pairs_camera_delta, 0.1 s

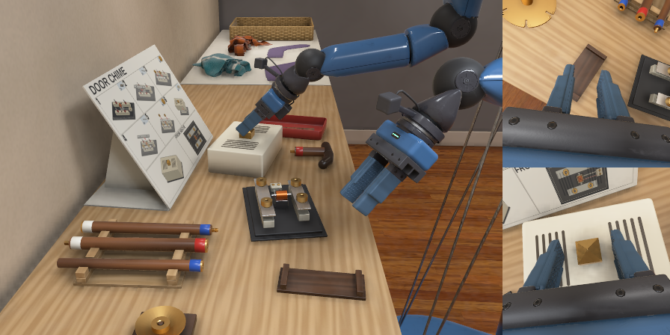R -10 -109 1214, -67 56 49, 29 -41 86, 62. L 162 47 733, -63 76 15, -28 -41 87, 32. Base. Camera 509, -1 -91 -42

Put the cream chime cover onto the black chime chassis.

R: position x=-2 y=+10 z=+6 rotation rx=+0.0 ry=-0.5 rz=-0.2 grip=-40 | L: position x=+11 y=+2 z=-14 rotation rx=-1.0 ry=-1.1 rz=+2.4 | base forward=+0 left=+0 turn_left=+0.0
